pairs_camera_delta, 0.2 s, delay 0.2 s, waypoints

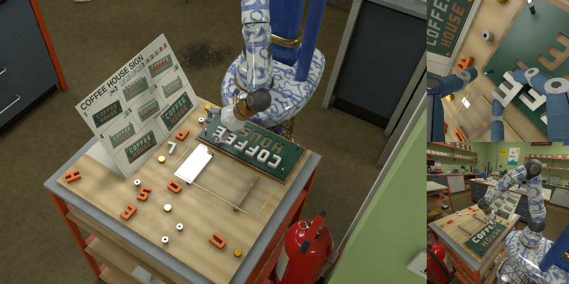R 14 -46 1480, -49 32 81, 72 67 17, 54, tips 0 -40 147, 29 16 146, -29 16 147. Base. Camera 1209, 1 -62 -79

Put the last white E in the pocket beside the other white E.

position x=+3 y=-2 z=+22 rotation rx=+1.0 ry=+1.4 rz=+3.4 grip=-14 thumb thumb_x=+0 thumb_y=+0 thumb_z=+0 index index_x=-10 index_y=-1 index_z=-3 middle middle_x=+10 middle_y=-1 middle_z=-3 | base forward=+0 left=+0 turn_left=+0.0
